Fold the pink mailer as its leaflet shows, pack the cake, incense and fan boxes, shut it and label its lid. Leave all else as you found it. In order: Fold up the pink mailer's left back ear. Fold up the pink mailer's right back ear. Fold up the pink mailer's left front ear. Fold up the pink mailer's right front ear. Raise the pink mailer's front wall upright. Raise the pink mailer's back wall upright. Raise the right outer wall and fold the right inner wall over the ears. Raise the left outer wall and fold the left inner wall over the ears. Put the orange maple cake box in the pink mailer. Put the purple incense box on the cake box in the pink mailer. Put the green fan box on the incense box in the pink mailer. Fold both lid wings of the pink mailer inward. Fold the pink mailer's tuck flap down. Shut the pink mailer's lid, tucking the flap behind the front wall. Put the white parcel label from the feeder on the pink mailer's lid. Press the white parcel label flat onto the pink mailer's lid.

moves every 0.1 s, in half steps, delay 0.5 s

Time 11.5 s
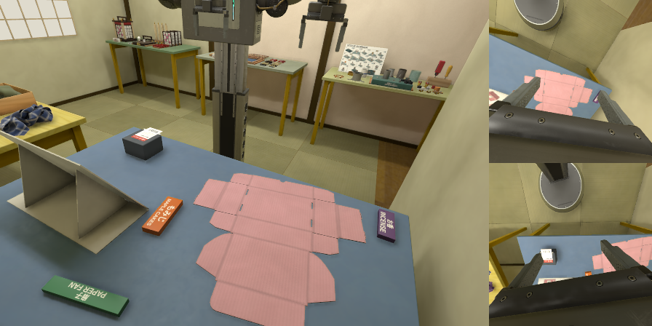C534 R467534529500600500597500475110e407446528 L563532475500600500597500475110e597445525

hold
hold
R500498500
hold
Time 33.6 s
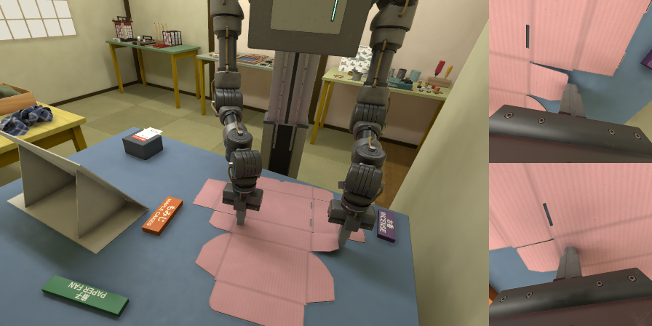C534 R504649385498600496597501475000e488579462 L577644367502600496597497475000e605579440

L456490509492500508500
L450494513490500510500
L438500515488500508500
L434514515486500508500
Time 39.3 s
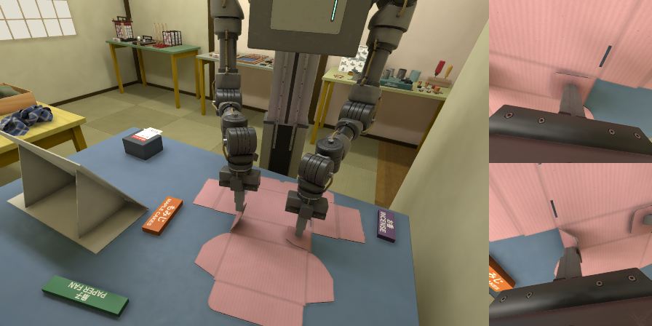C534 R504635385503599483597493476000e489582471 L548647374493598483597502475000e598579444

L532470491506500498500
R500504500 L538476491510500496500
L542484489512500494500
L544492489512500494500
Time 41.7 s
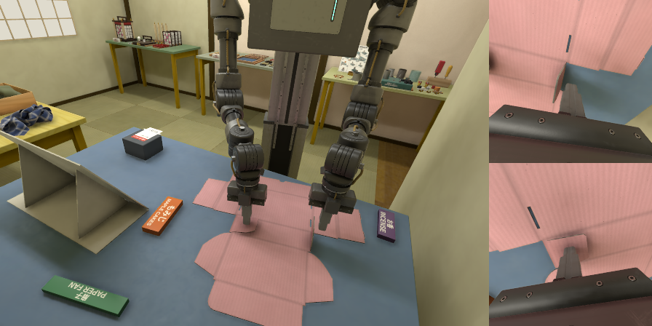C534 R509647384504598482597491476000e489582469 L562635371497600491597501475000e600580444

R456466511508500504500
R450478511512500506500
R454484515514500506500 L502500504
R479474532510500504500 L519500528
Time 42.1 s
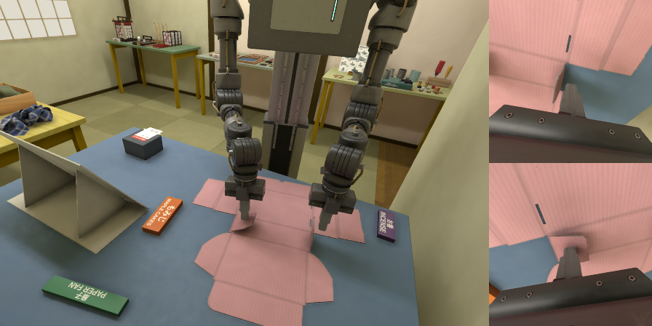C534 R507641385504598482597491475000e489582470 L562635371497600491597501475000e600580444

R509458554 L537500555502500498500
R532462577502500502500 L551500577
R540478587502500502500 L552498579
R542494589504500502500 L551500577502500500500
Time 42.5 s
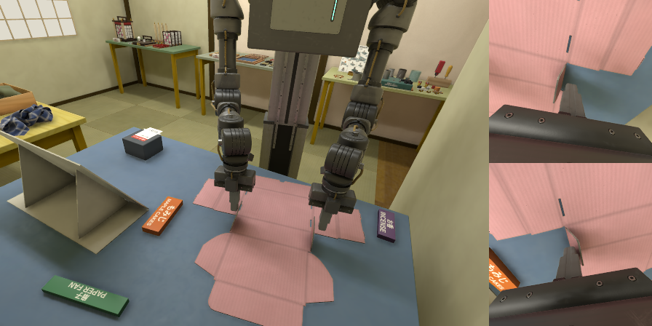C534 R498635387502599487597495475000e488582471 L562635371497600491597501475000e600580444

R540500589 L547500575
R538500587e491504570 L549502573504500498500
R540500589502500500500 L549500575
R542502589504500502500 L549500575502500498500
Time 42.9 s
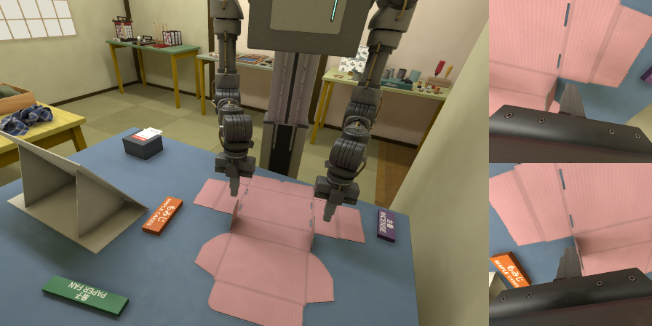C534 R500628398500600491597498475000e487583478 L569635381498600492597500475000e605582453

R540508589 L549502577502500498500
R538518585 L549506575
R534534577 L547512571
R527558559 L541530563502500500500
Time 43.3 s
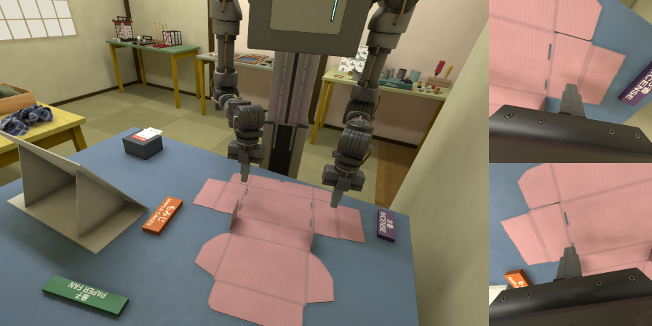C534 R507628415499600492597499475000e485585492 L579635396498600493597500475000e611585469

R517572538 L535544551
R508554518 L521538530
R502524504
hold
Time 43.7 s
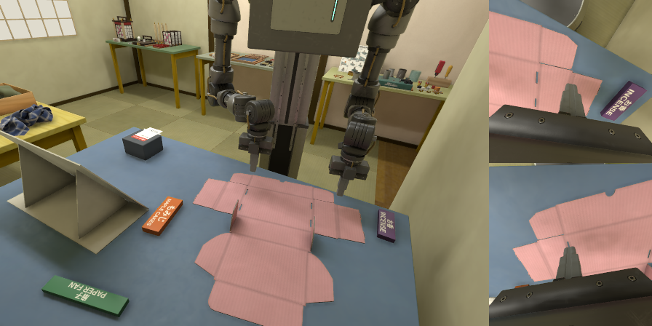C534 R515630433498600494597500475000e479584502 L589635411499600494597500475000e618584484

R500500500502498500500 L500500500
hold
hold
hold
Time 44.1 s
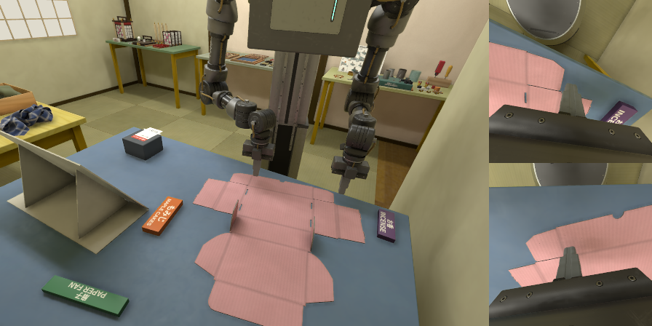C534 R518641440498600494597500475000e472583504 L594642420499600495597500475000e621582495

R500516500500502500500 L496516500500500498500
R502530500 L494532500500500496500
R502532502 L496532500
R502520500 L500522500
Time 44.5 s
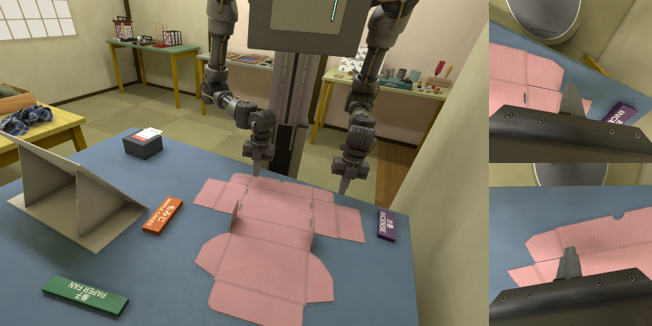C534 R518641440498600495597500476000e473583505 L594642420499600495597500475000e622582495

R500512500 L500512500
R500510500 L500510502
R500508500 L498508500
R500506500
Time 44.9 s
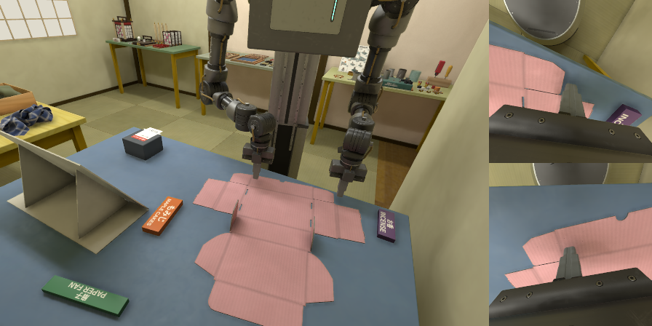C534 R518645440498600495597500475000e472583504 L594646420501600495597498475000e625582493

R500506500 L500506500
R500506500 L500506500
R500506500 L494504502
R500508500 L490502504
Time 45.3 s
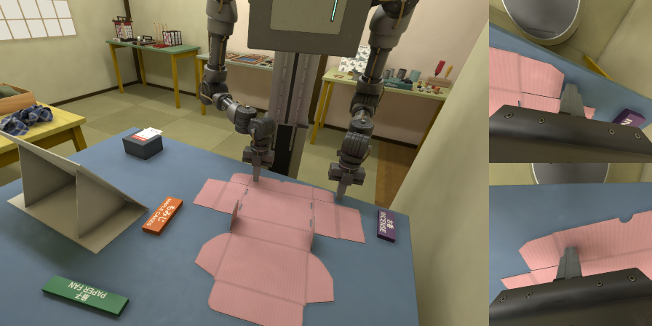C534 R519648440498600495597500475000e471583503 L594649420501600495597498475000e626582492

L484502504
L482500504
L486494502
L488486502
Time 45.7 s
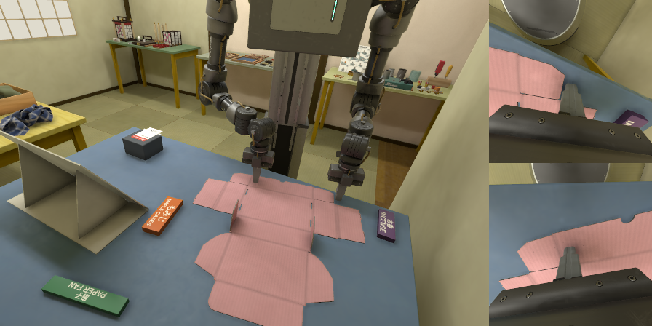C534 R519649440498600495597500475000e471583503 L594649420500600495597498475000e626582492

L488476502
L484470502
L478464504
L474460507
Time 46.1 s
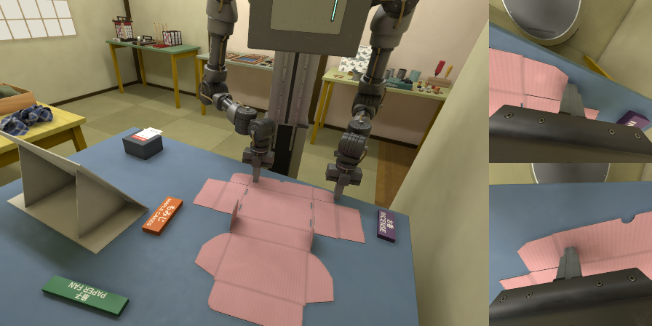C534 R518649440498600495597501475000e471583503 L592649420501600495597498475000e627582491

L466460509500502502500
L460464509
L454470511
L450476511e484504494
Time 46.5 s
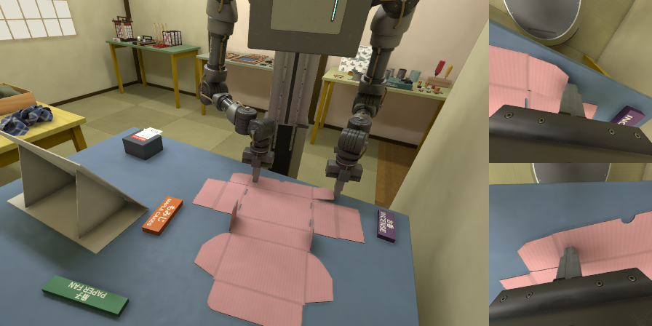C534 R518649440498600495597501475000e471583503 L591645421502600495597497475000e628582491

L450484511502500508500e472502507
L452490511502500510500e466502515
L448492513500500512500
L438498515500500510500
